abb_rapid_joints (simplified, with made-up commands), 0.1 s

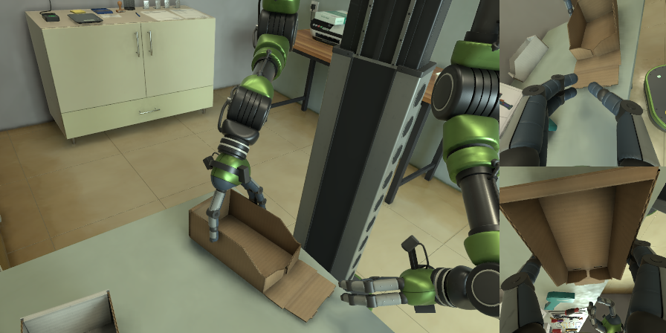R joints -28 -11 94 -14 -43 -137, 417 -28 75, 0 24 -97, -100 5 1, 120, tips 0 -68 146, 12 69 147, -12 69 147. L joints 35 3 64 26 -105 -67, 401 235 67, 39 -81 -44, -83 -10 -55, 15, tips 0 17 146, 12 -16 146, -12 -16 146. Torso joints 826. Base. Camera 861 321 592, -67 -49 -56, -64 76 9
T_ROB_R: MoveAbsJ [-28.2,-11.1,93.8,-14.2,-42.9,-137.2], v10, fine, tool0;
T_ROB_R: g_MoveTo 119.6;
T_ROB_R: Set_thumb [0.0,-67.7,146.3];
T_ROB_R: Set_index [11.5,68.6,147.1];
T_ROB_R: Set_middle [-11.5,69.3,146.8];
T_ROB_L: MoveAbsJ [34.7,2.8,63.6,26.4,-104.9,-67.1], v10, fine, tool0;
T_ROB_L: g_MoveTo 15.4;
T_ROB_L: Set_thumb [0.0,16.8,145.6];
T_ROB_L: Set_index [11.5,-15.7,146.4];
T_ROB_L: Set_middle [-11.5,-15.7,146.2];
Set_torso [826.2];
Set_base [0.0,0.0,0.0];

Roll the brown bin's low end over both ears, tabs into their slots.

T_ROB_R: MoveAbsJ [-28.1,-11.2,94.3,-14.1,-43.3,-137.3], v20, fine, tool0;
T_ROB_R: g_MoveTo 104.7;
T_ROB_R: Set_thumb [0.0,-40.1,150.6];
T_ROB_R: Set_index [11.5,42.0,151.9];
T_ROB_R: Set_middle [-11.5,40.7,151.6];
T_ROB_L: MoveAbsJ [34.4,3.1,63.0,26.4,-104.5,-67.1], v30, fine, tool0;
T_ROB_L: g_MoveTo 15.5;
T_ROB_L: Set_thumb [0.0,16.9,144.9];
T_ROB_L: Set_index [11.5,-15.9,146.5];
T_ROB_L: Set_middle [-11.5,-14.8,145.5];
